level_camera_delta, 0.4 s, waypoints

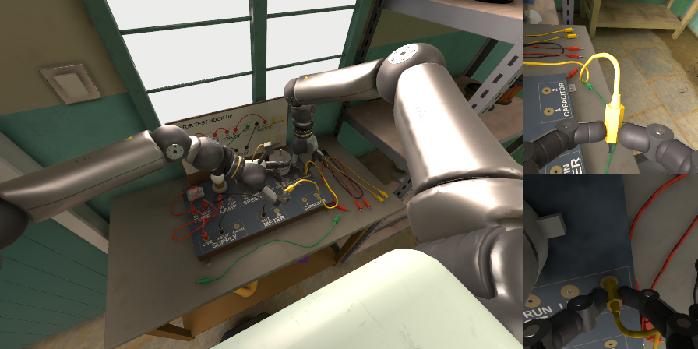R 170 591 549, 17 98 -15, 95 -12 30, 5, tips 0 -10 142, 23 78 145, 0 12 146, -23 78 145. L 71 445 326, 85 53 -5, 5 -17 -98, 8, tips 0 15 129, 23 -95 135, 0 -11 131, -23 -96 135. Base. Head -24 49. Camera 662, 0 76 66, 100 0 0

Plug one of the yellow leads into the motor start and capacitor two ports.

R500503501499500501495t500499500i500500500m500500501 L501501503500500500492t500496498i500496497m500505497r500499500 B500500500
